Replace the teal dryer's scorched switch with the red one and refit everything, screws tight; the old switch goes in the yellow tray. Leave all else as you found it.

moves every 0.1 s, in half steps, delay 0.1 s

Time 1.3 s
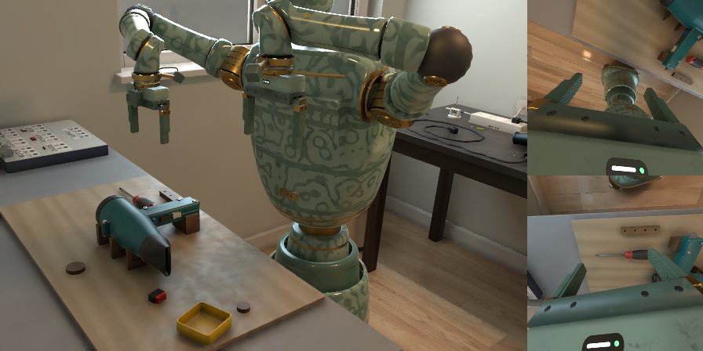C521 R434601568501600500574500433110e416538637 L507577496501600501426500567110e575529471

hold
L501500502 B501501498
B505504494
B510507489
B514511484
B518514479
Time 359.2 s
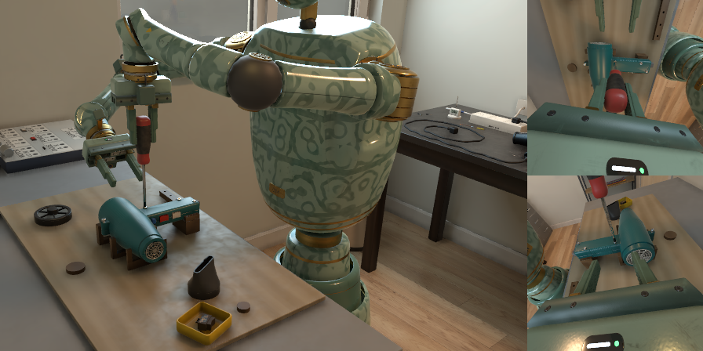C521 R429614528555543428421500439056e421570633 L442586513500600499594501534028e498542469

L498508501503622496500e490560510
L498508501503622498500e494544506
L501508502503622498500e498526501
L501508502502622499500e500516500
L499508503501622497500e502510499
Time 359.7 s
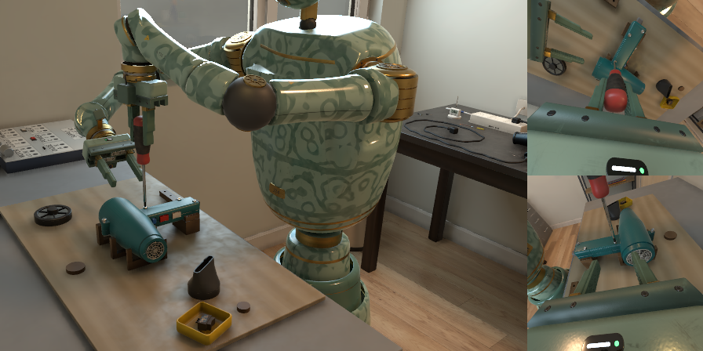C521 R429614528555543428421500439056e421570633 L441586512499600499572500431028e496552471

L499508503501622497500e500508500
L500508500503622496500e498512501
L500508500503622496500e500510500
L501508502501622497500e500508500
L501508502501622497500e500508500
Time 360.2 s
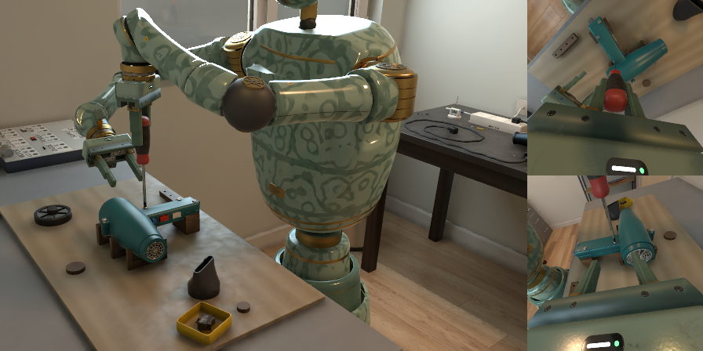C521 R429614528555543428421500439056e421570633 L441586513500600499468499405028e496552471

L501508502501622497500e500508500
L501508502501616497500e497520506
L503508501500584500500e495528507
L502506499500548500500e499520503
L500496500502522499500
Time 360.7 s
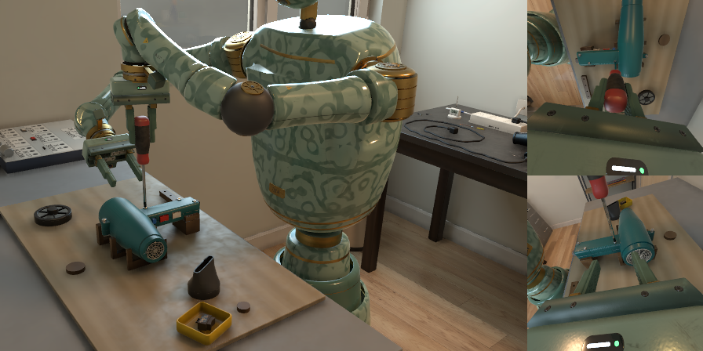C521 R429614529555543428421500439056e421570633 L441586513500600499405500468028e495554472

L500488500
L501486502
hold
L502496499
hold
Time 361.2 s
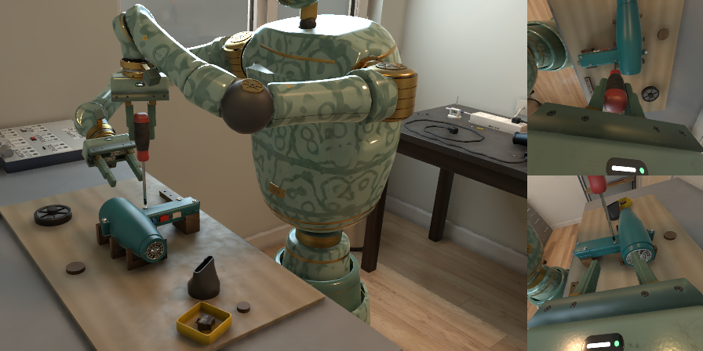C521 R429614528555543428421500439056e421570633 L441584513500600500403500474028e495553472

hold
hold
L502500499498452501500
L501500497498406501500
L501498497501390502500
L501498497501390502500
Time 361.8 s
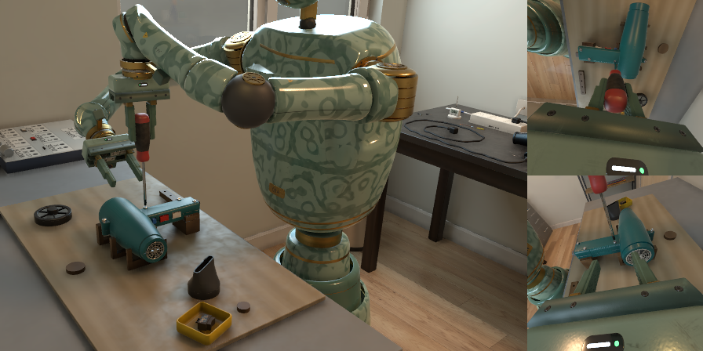C521 R428614528555543428421500439056e421570633 L441584513500600499418500443028e496549471

L501498497501388502500
L502498499501388502500
L503498501501388502500
L502498499501388502500
L502498499500388500500
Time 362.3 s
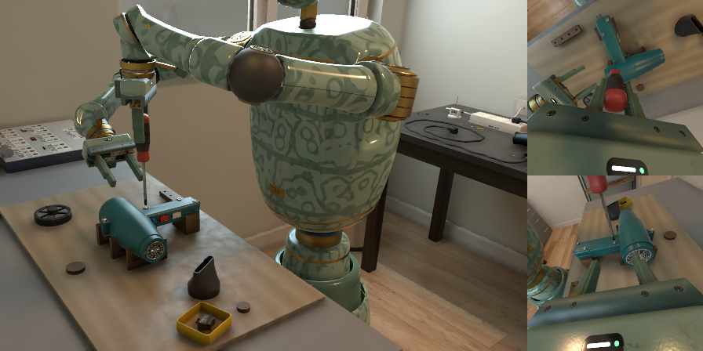C521 R428614528555543428421500439056e421570633 L441584513500600500509500400028e499538469

L504498500500388500500
L503498501501388502500
L503498501501390502500
L503498501500388500500
L503498501500388500500
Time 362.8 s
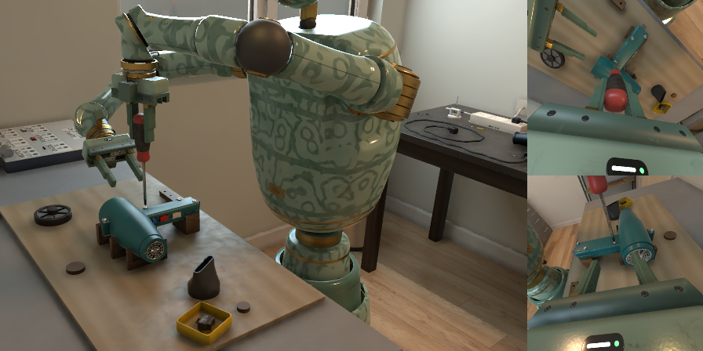C521 R429614528555543428421500439056e421570633 L442584512500600500591500458028e501527471

L503498501501388502500
L504498503501390502500
L503498501500388500500
L501498502500388500500e503482514
L501498502501390502500e500500500
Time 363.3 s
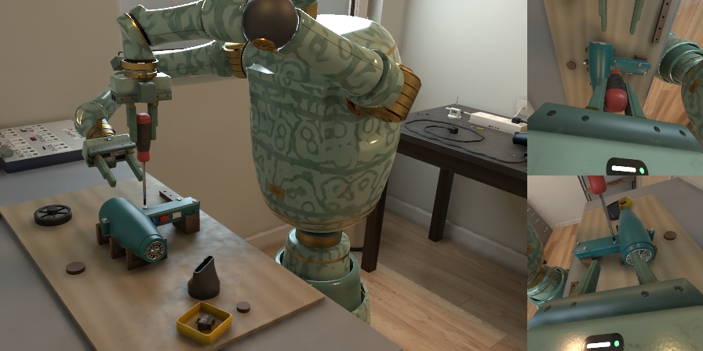C521 R429614528555543428421500439056e421570633 L442585512500600500581500558028e504517476

L501500502501390502500e498506497
L501500502503388501500e499498503
L501500502503388501500e502494503
L501498502501388502500e498500501
L500498500500388500500e497504499
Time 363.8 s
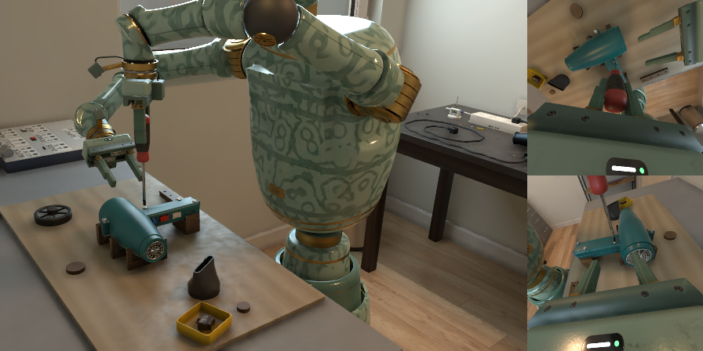C521 R429614528555543428421500439056e421570633 L442585513500600500491500600028e504516476

L500498500500388500500e497506499
L499500503501388502500e498502501
L500500500501388502500e503496501
L500498500501388502500
L500498500501388502500
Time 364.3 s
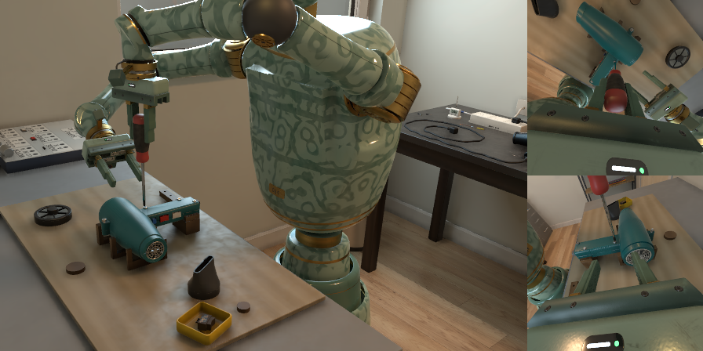C521 R428614528555543428421500439056e421570633 L442585513500600500409500542028e503516477

L500498500501394502500
L500506500501428502500
L502512499500462500500
L502508499500486500500
hold
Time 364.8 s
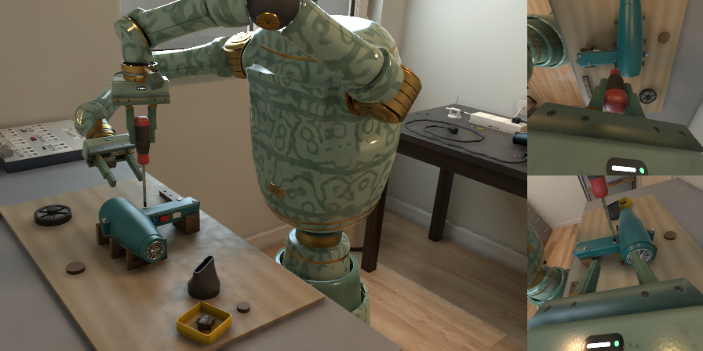C521 R429614528555543428421500439056e421570633 L441586513500600500406500466029e504511482

L500504500
hold
L500504500500508500500
L501506502498546501500
L501506502497588499500
